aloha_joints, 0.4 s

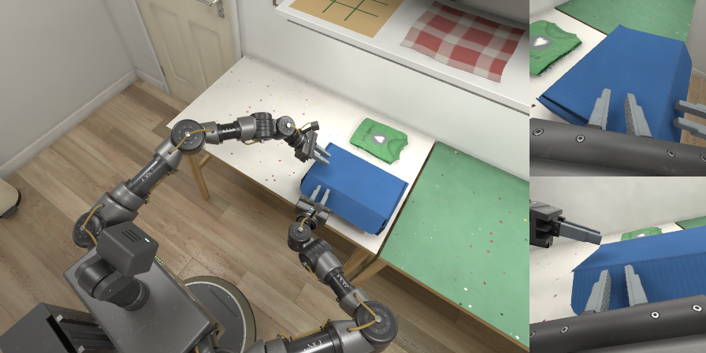R joints 89 38 -103 117 5 -65 94, 668 -127 126, 96 23 -17, 23 -97 0, 22. L joints 105 4 -116 50 -17 30 105, 770 -62 154, 37 -74 -57, -89 -45 0, 22. Torso joints 533. Base. Camera 172 -312 1060, 37 35 -86, 67 -75 -1
[1.833, 0.070, -2.027, 0.875, -0.292, 0.517, 1.829, 0.20, 1.549, 0.661, -1.804, 2.047, 0.080, -1.140, 1.638, 0.20, 0.533, 0.000, 0.000, 0.000]

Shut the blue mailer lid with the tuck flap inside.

[1.833, 0.069, -2.028, 0.874, -0.292, 0.518, 1.829, 0.20, 1.550, 0.667, -1.784, 2.042, 0.040, -1.128, 1.662, 0.20, 0.533, 0.000, 0.000, 0.000]
